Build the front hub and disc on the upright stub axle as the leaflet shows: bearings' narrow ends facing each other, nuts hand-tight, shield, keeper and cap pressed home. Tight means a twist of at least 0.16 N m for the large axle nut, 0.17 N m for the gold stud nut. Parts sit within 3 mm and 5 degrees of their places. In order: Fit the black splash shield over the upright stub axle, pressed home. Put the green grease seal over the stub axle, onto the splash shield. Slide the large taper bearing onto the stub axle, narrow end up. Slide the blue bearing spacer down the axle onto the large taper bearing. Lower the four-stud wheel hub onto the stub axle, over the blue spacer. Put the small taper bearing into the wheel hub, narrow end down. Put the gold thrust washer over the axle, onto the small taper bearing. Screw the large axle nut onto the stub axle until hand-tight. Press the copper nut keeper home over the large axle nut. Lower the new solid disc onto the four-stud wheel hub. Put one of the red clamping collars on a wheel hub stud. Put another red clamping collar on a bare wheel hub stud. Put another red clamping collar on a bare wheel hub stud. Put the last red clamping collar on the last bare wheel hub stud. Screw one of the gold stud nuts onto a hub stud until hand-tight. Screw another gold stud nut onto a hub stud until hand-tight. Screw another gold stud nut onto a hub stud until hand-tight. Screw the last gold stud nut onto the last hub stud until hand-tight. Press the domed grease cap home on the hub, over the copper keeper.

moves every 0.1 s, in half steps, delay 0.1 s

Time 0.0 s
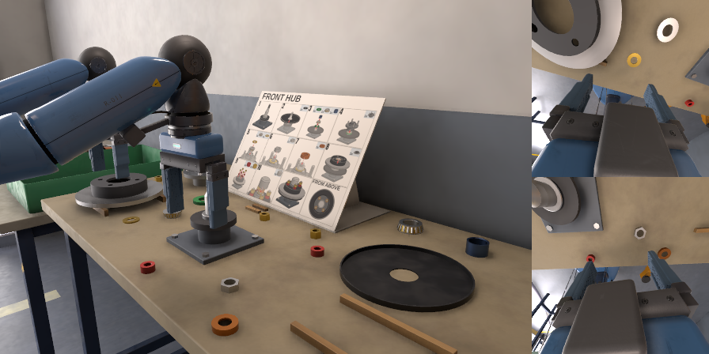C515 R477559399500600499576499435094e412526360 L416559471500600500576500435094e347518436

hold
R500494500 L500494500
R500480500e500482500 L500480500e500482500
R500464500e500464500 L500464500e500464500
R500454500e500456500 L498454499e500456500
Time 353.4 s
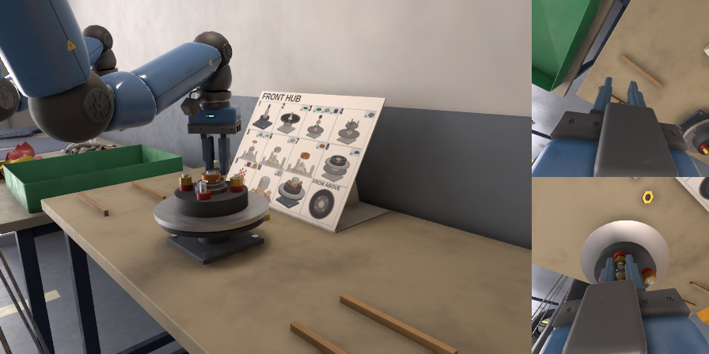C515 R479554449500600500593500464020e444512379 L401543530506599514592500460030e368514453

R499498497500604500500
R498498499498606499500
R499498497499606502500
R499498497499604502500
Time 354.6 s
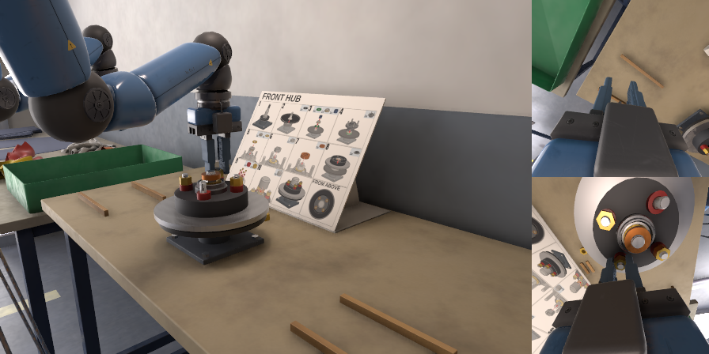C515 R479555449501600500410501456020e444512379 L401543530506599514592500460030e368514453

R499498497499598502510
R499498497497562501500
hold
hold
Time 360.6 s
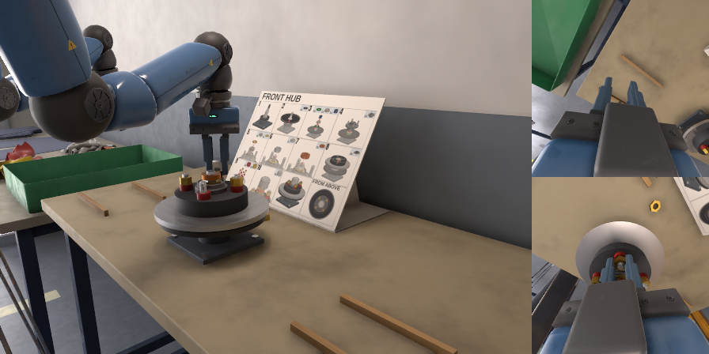C515 R479555449500600500600500496020e444512379 L401543530506599514592500460030e368514453

R499498497500604500500
R499498497497604501500
R499498497499602502500
R499498497500604500500
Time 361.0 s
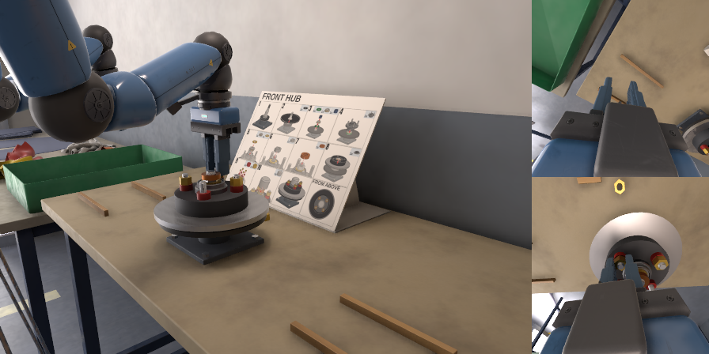C515 R479555449500600500567500426020e445512379 L401543530506599514592500460030e368514453

R498498499498604499500
R498498499497604501500
R498498499500604500500
R498498499500600500500
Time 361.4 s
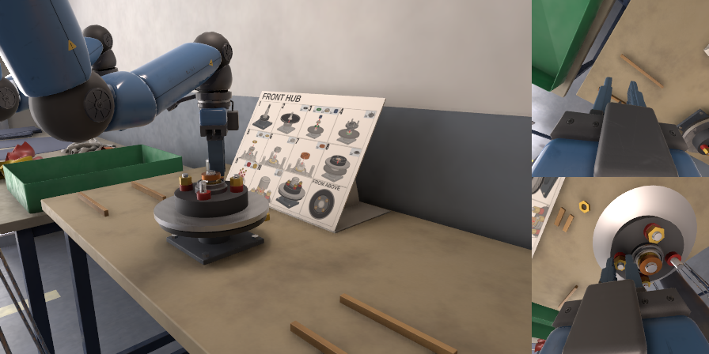C515 R479555449500600500494500400020e445512379 L401543530506599514592500460030e368514453

R498498499500582500500
R498496499498564499500
R498496499499556502500
R498496499500552500500
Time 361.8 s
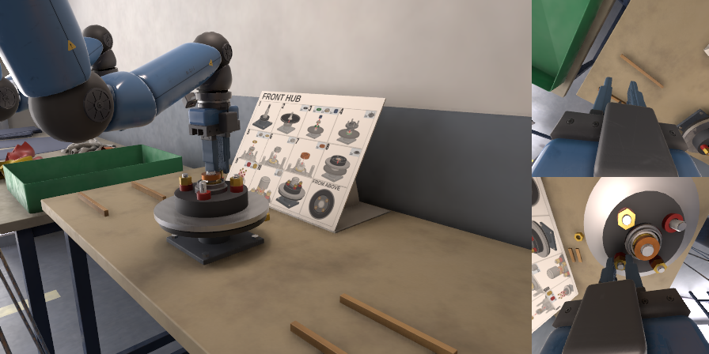C515 R479555449501600500436500423020e444512379 L401543530506599514592500460030e368514453

R498496499500534500500
hold
hold
hold
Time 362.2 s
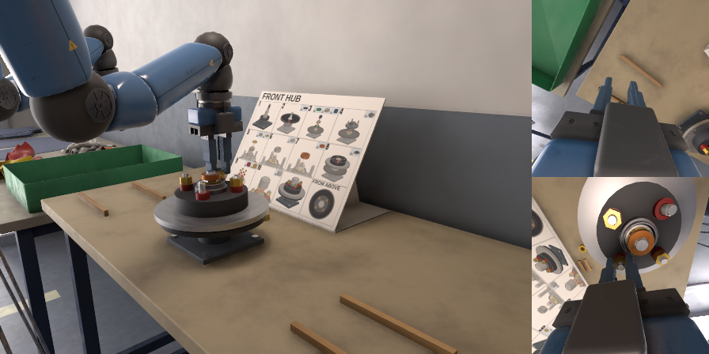C515 R480555449501600500420500440020e445512379 L401543530506599514592500460030e368514453

hold
R491496500500494500500
R488496501500486500500
R485496500499482502500
R485498500499482502500
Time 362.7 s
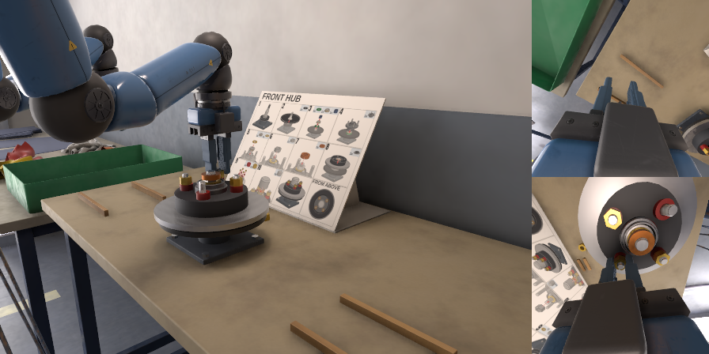C515 R479555449501600500423501437020e444512379 L401543530506599514592500460030e368514453

R487498501499488502500
hold
hold
R498498499500500500500
hold
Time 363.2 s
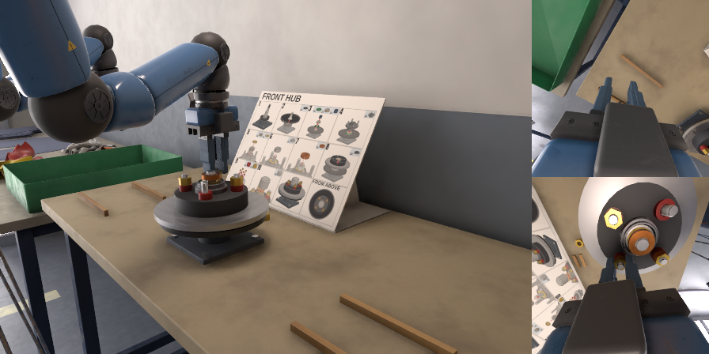C515 R478555449501600499428500431020e444512379 L401543530506599514592500460030e368514453

hold
hold
R498500499
hold
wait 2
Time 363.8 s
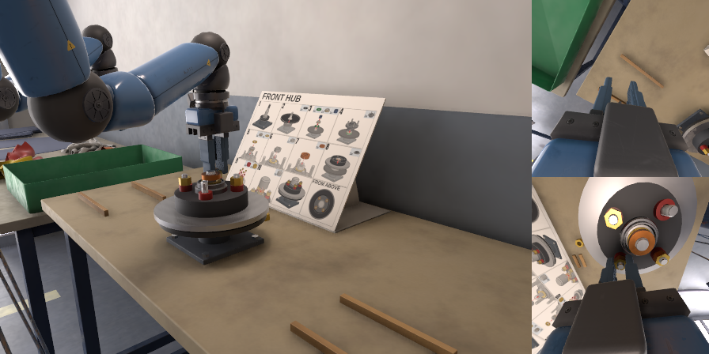C515 R478555449501600499428500431020e444512379 L401543530506599514592500460030e368514453

hold
hold
hold
hold
R500500500500500500511
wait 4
R500498500
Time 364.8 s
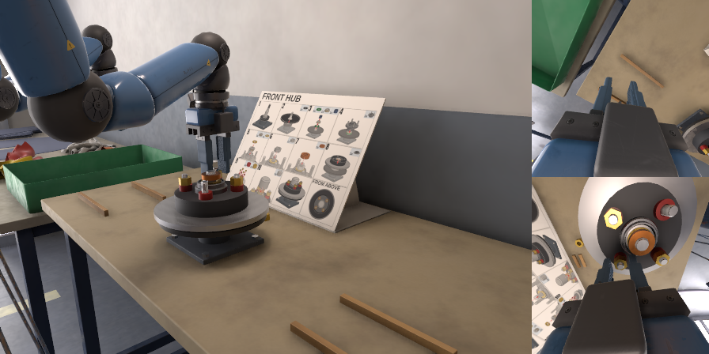C515 R478555449501600499428500431031e444512379 L401543530506599514592500460030e368514453

hold
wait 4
R497500501
hold
hold
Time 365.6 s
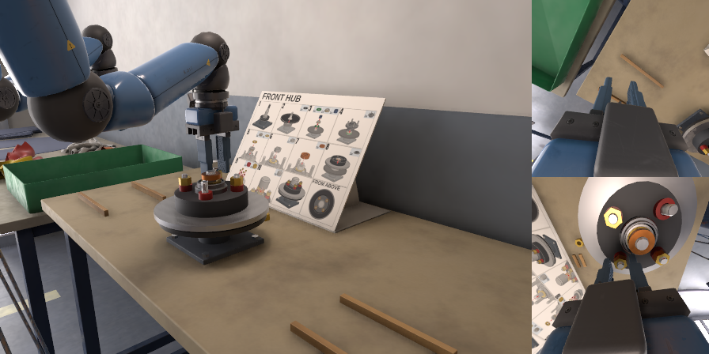C515 R478555450501600499428500431031e444512379 L401543530506599514592500460030e368514453

hold
R496474498
R494454499499492502500
R496464500501460503500
R498488499502426501500
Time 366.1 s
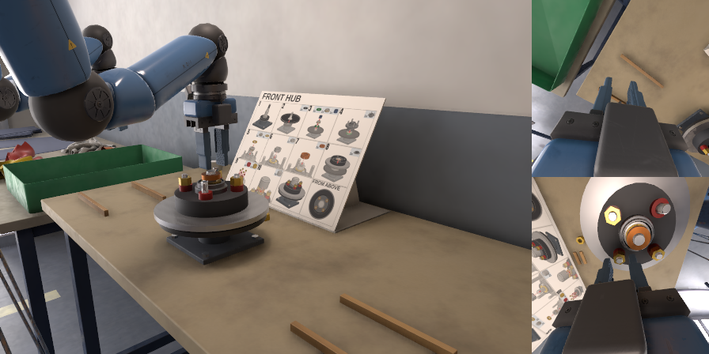C515 R477548450500600500433500426031e445512380 L401543530506599514592500460030e368514453

R498500499500412500500
R498500499500408500500
R500500500500408500500
R504498495500416500500
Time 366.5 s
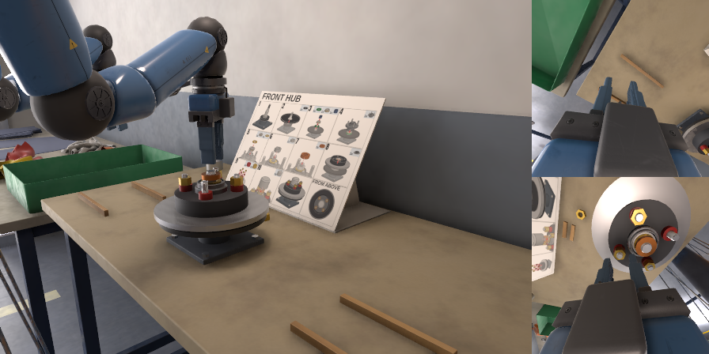C515 R477548449500600500493500400031e444512380 L401543530506599514592500460030e368514453

R525492478501448498500
R551486459502480496500
R574484447501496494500
R586486440501500494500
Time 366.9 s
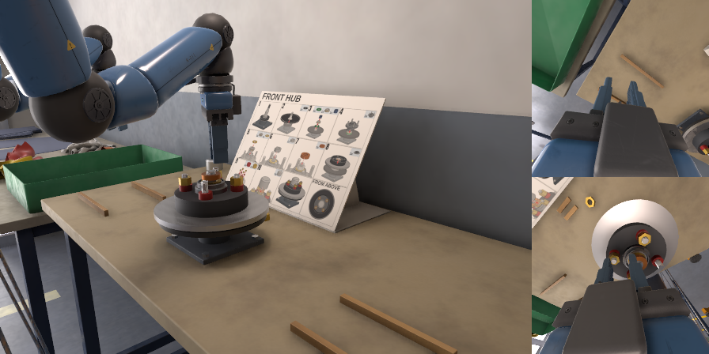C515 R483546445501600500526500403031e445512378 L401543530506599514592500460030e368514453

R579492426501500494500
R567494414501498494500
R553496405501498494500
R544496401502500495500
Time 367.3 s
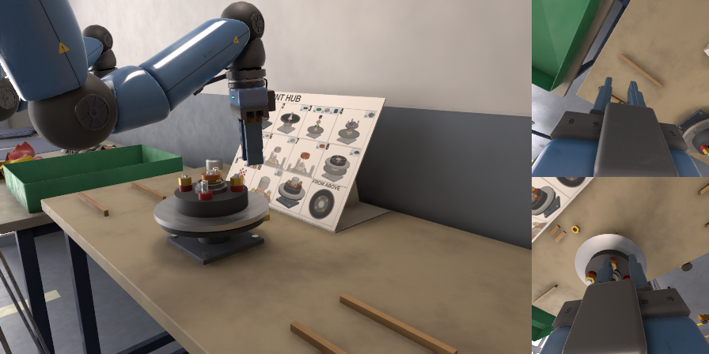C515 R502544426506600502527500404031e447514369 L401543530506599514592500460030e368514453

R546496402502500495500
R554496404501498494500
R563498408499498493500
R569498414501500494500
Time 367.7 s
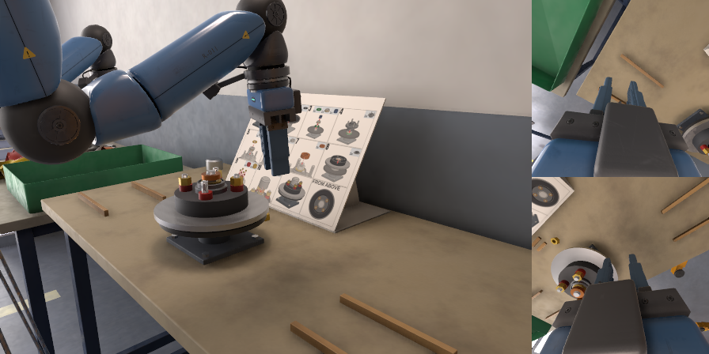C515 R511543407509599504528501404031e445515362 L400543530506599514592500460030e368514453

R568496416501500494500
R564496419501498494500
R554496432
R540496450500500496500
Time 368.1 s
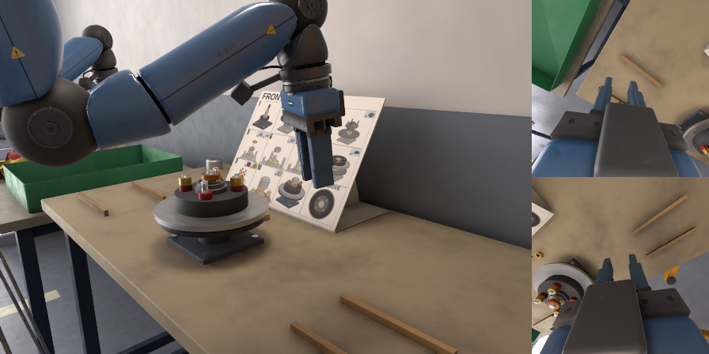C515 R525543389513599505529501404031e449515359 L401543530506599514592500460030e368514453

R521498472
hold
hold
hold
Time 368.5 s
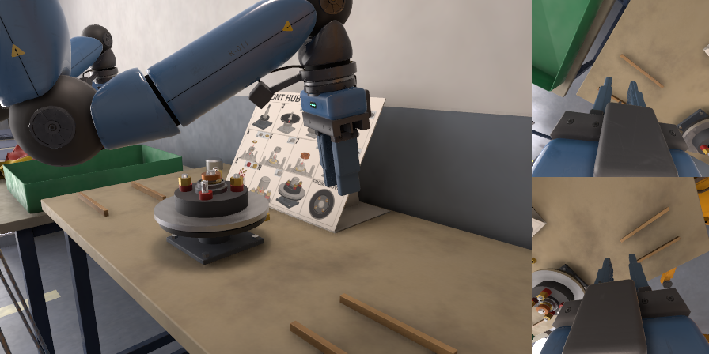C515 R531543382515599505530500404031e451515358 L401543530506599514592500460030e368514453

R500500500
hold
B501503496
B505510484
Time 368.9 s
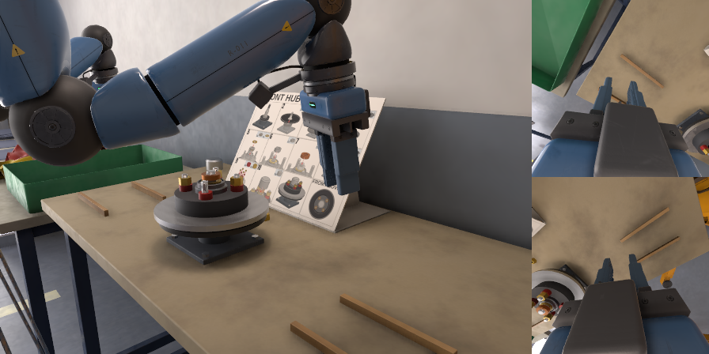C515 R531543382515599505529500404031e451515358 L401543530506599514592500460030e368514453

B510520467
B515530453
B519536443
B522540436
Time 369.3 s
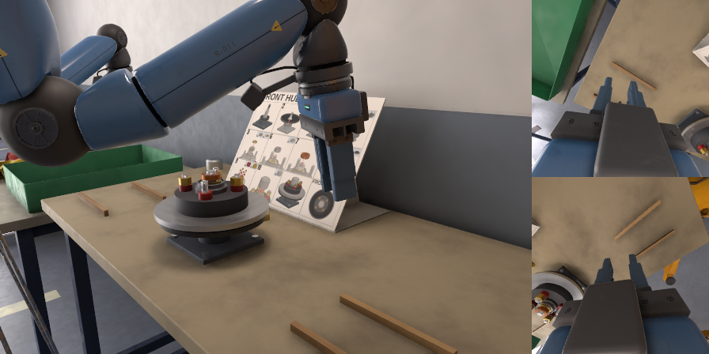C515 R528543376515599504521500402031e447515360 L412542535507599514588500452030e373514463

B521539436
B519536441
B516530451
B511521465
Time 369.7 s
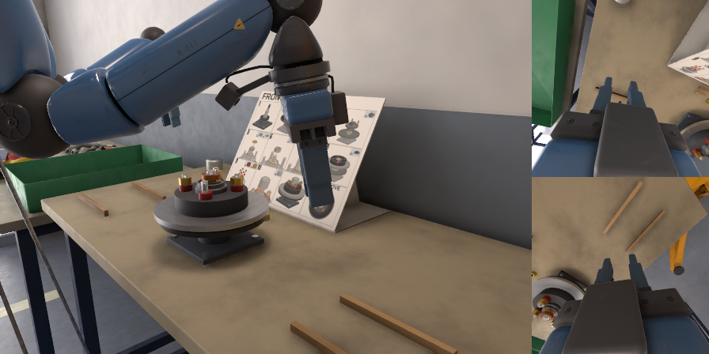C515 R521542369516599500502500400031e438515367 L437543547510599512577500436030e385514482

B506510481
hold
hold
hold
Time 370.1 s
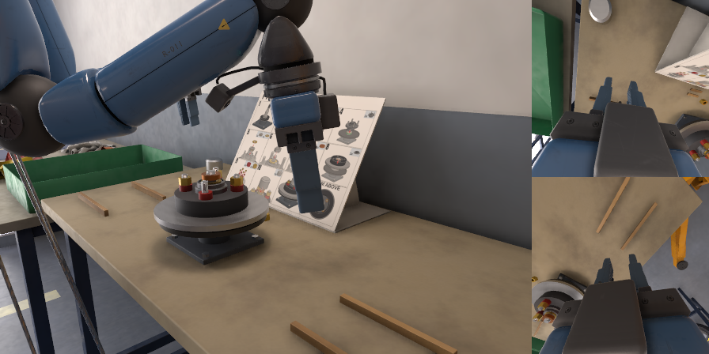C515 R519543365516599499495500400031e436515369 L448543549510599511572500431030e391514488

hold
hold
hold
hold
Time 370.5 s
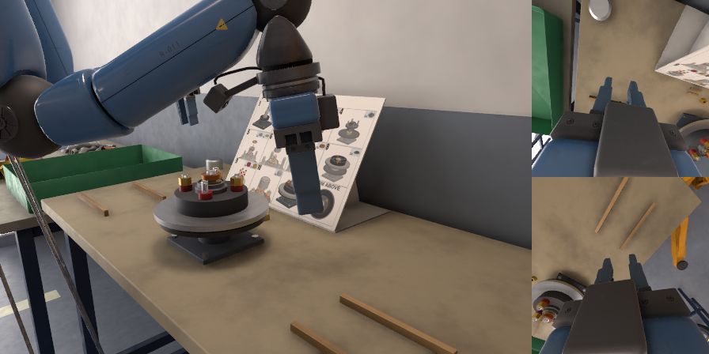C515 R519543364516599499495500400031e436515369 L447542548511599511573500431030e390514487

hold
hold
L516508473500490500509
L534520448498480502500
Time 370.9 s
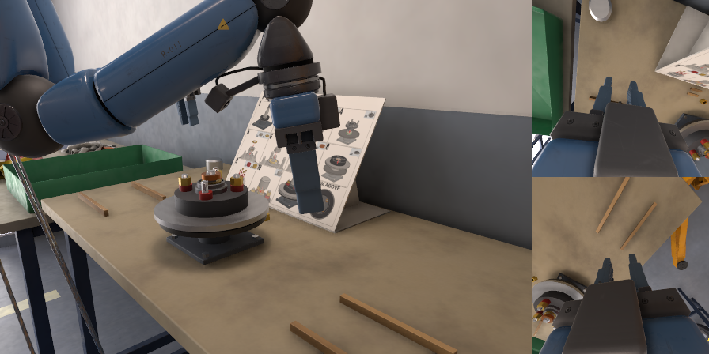C515 R519543365516599499495500400031e436515369 L447543548510599511573500431030e390514487

L547528431496474504500
L553530421496472504500
L554532417496470502500
L554532417496470502500
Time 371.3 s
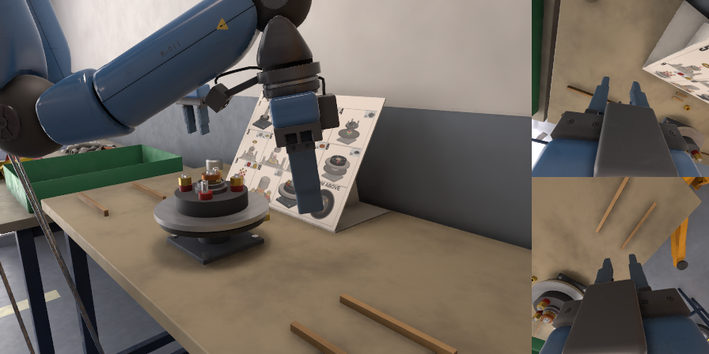C515 R519543365516599499495500400031e436515369 L457548534506599511584501446039e392515483

L554530417496470502500
L556530418494468500500
L556532418494468500500
L556530420494470500500
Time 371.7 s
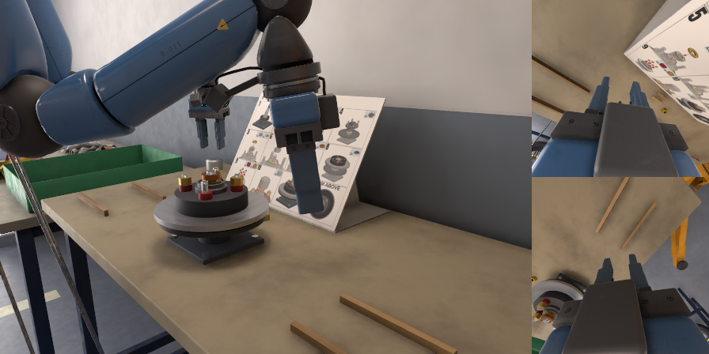C515 R519543365516599499495500400031e436515369 L469555516502600509594501467039e396514480

L556530418494470500500
L558530418494470500500
L556530418494470500500
L556530418494468498500
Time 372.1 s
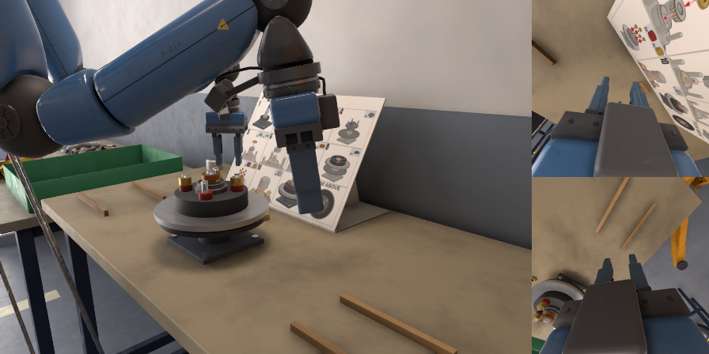C515 R519543365516599499495500400031e436515369 L481562498500600506600501490039e404512477

L558534418494468498500
L556536420496470500500
L549538429496472498500
L542540439494476498500
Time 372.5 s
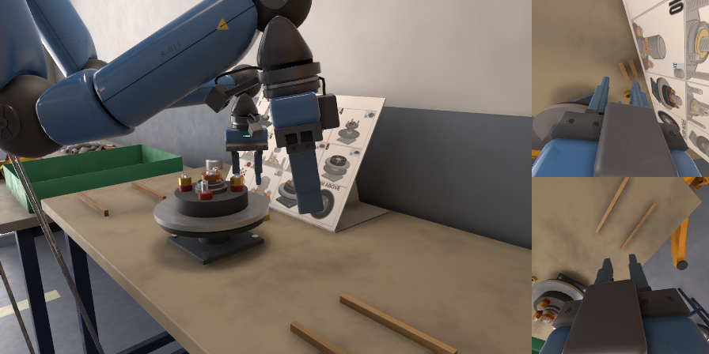C515 R519543365516599499495500400031e436515369 L495571477499600502599501517039e417507472

L531534456496484498500
L522524473498492498500
L511512487
hold
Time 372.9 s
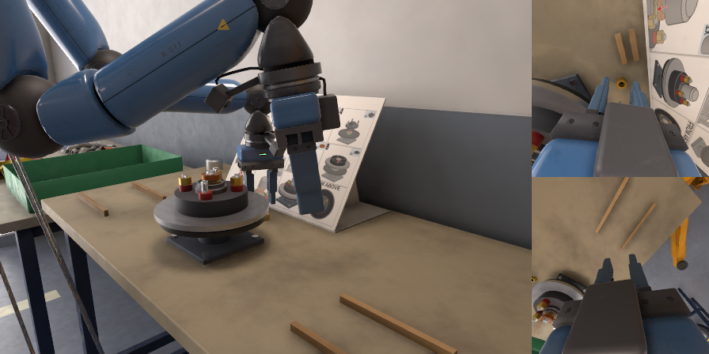C515 R519543365516599499495500400031e436515369 L501578469499600500596501527039e423504470

hold
hold
hold
hold
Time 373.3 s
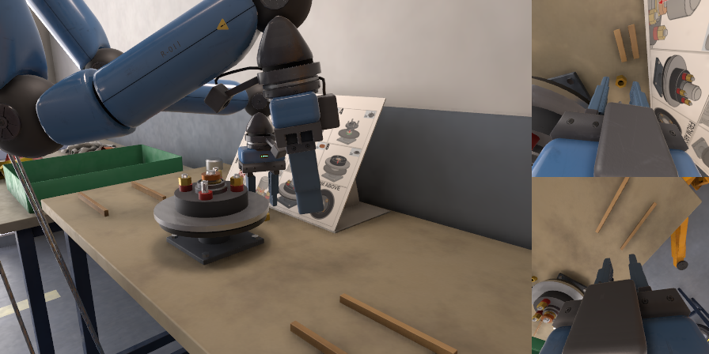C515 R519543365516599499495500400031e436515369 L501578468500600500596500527039e423504470

L502520498
L504538494500502500500
L504536494500504500500
L502526496
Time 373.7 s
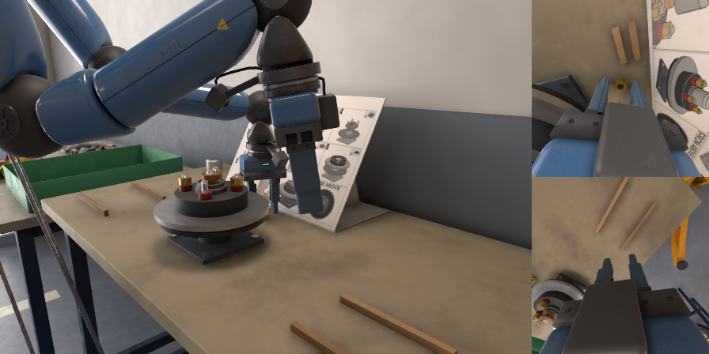C515 R519543365516599499495500400031e436515369 L502583468500600500597500526039e425503470

L502514498
hold
hold
L498500500500500498461
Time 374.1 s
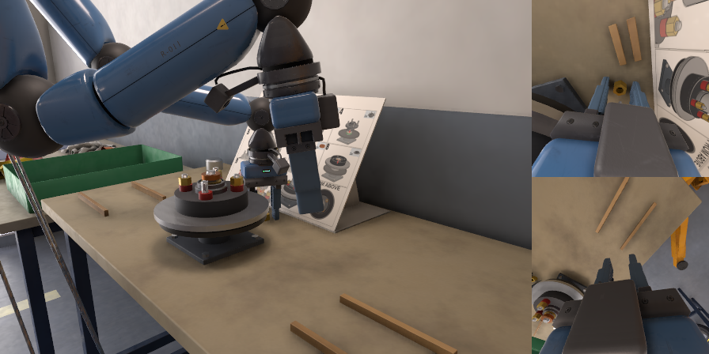C515 R519543365516599499495500400031e436515369 L502586467500600500597500525039e427501470

hold
L500500500500500500500
hold
hold
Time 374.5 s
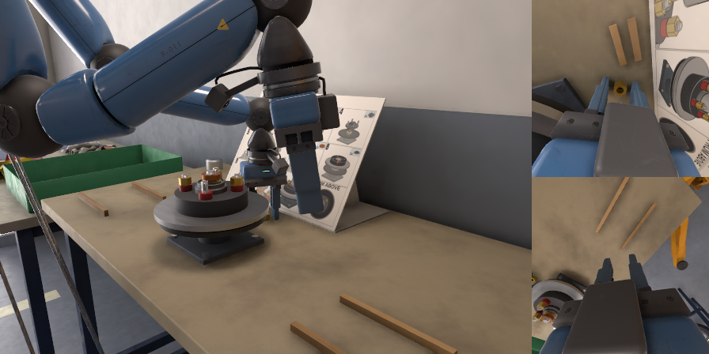C515 R519543365516599499495500400031e436515369 L502586467500600500597500525025e426501470

hold
hold
hold
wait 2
L500474500
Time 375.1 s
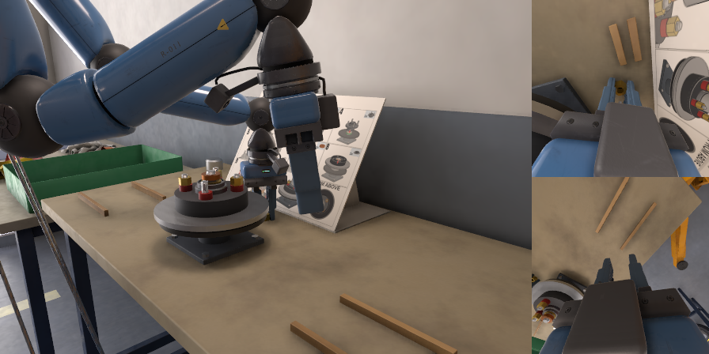C515 R519543365516599499495500400031e436515369 L502586467500600500597500525020e426501470

L498444498500498500500
L495420492500492500500
L489404483500486502500
L484396475500484502500
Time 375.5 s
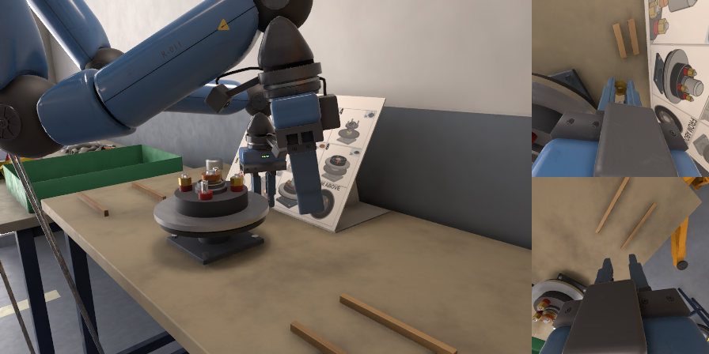C515 R519543365516599499495500400031e436515369 L502575467501600500596499528020e422504469

L480398469500484502500
L475406458500484502500
L467418448500482502500
L457444431500484502500
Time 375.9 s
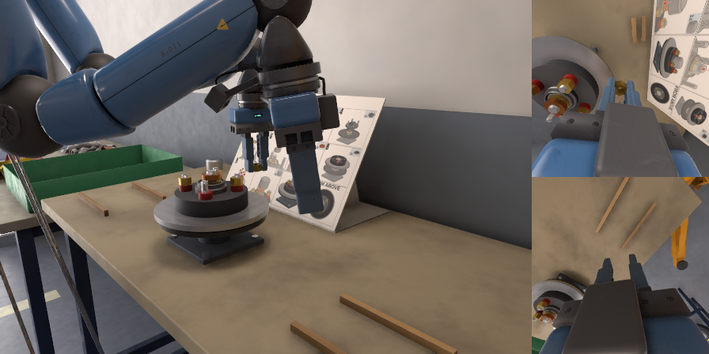C515 R519543365516599499495500400031e436515369 L497551458501600500591499541020e417507466

L448470416500484502500
L442488408500484500500
L444496408500484500500
L448506416500484502500
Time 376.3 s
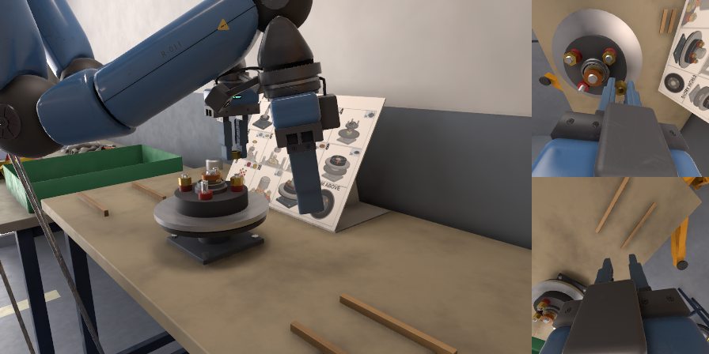C515 R519543365516599499495500400031e436515369 L485545440501600500586499552020e410509460

L455512429498486502500
L467514448498492500500
L480514467
L489510483
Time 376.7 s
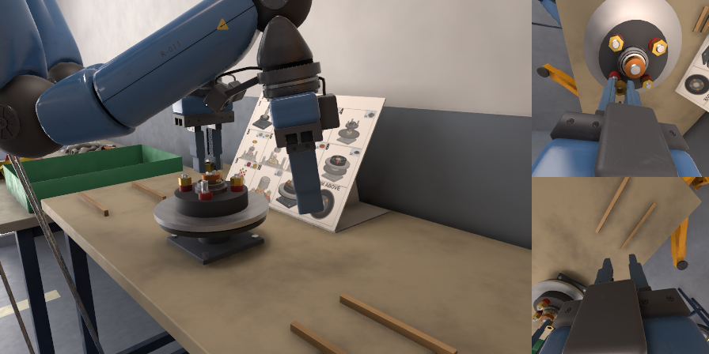C515 R519543365516599499495500400031e436515369 L477548426501600500581500558020e406511457

hold
hold
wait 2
L502500500
L502506498
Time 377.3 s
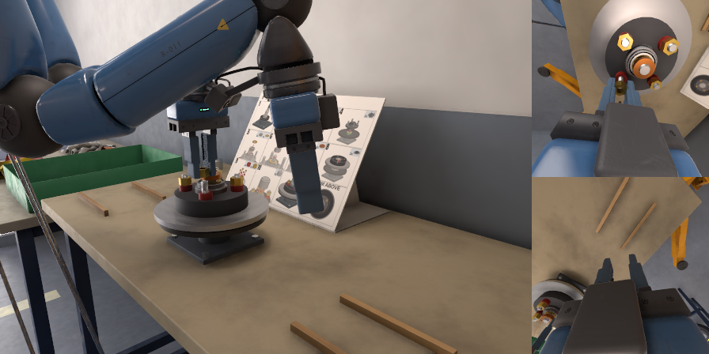C515 R519543365516599499495500400031e436515369 L476549425500600500581500558020e406511457

L502508498
L502508498
L500508500
L500508500
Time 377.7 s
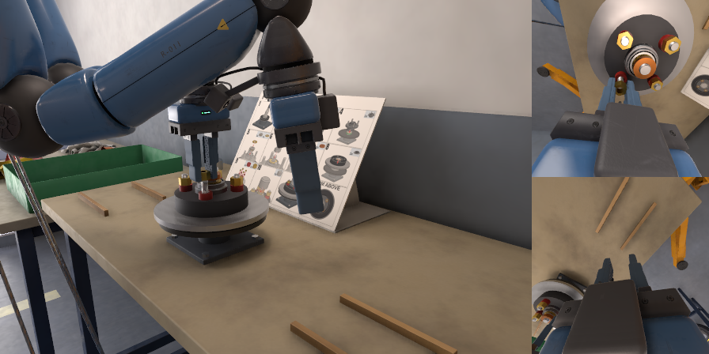C515 R519543365516599499495500400031e436515369 L477550424500600500581500558020e406511457

L500508500
L500508500
L498510500
L500510500
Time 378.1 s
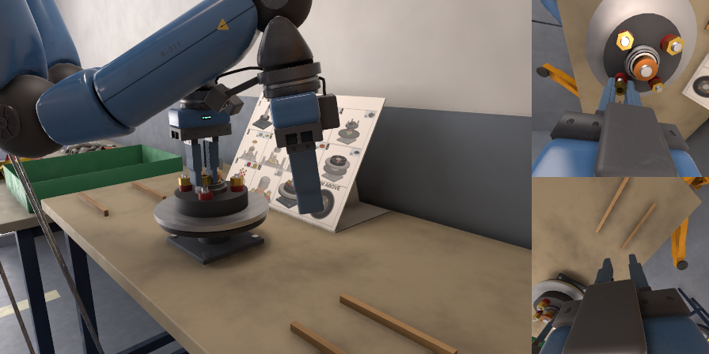C515 R519543365516599499495500400031e436515369 L477552424500600500581500558020e405511457

L500510500
L500508500
L500508500
hold
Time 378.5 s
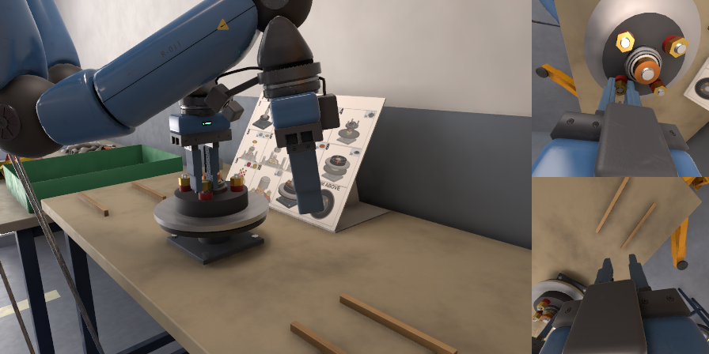C515 R519543365516599499495500400031e436515369 L477555424500600500581500558020e405511457

hold
hold
L498504500500542500500
L498504500500586500500
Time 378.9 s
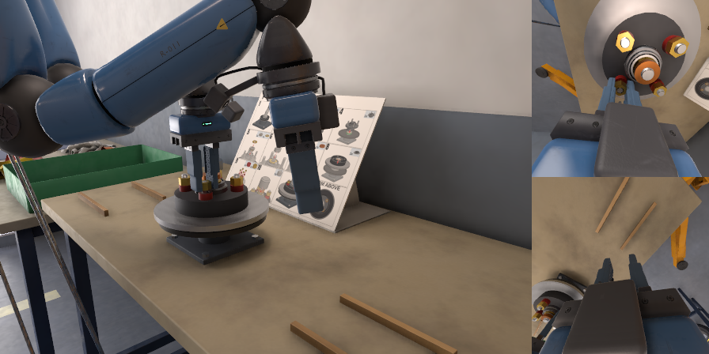C515 R519543365516599499495500400031e436515369 L477555424500600500581500558020e405511457

L498504500500602500500
L498504500500604500500
L498504500500606500500
L498504500500606500500
